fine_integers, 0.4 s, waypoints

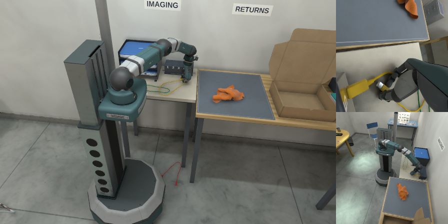R 321 563 804, -44 26 -86, 34 -83 -43, 10, tips 19 15 126, 20 40 114, 6 40 64. Base. Camera 411 -933 1740, -10 76 -64, 99 15 2
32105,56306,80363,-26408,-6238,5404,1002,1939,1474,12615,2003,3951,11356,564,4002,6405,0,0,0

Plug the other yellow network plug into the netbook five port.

32247,56751,80494,-24293,-8720,4001,0,2128,2558,12513,1938,3431,10998,564,4074,6429,-1,0,2
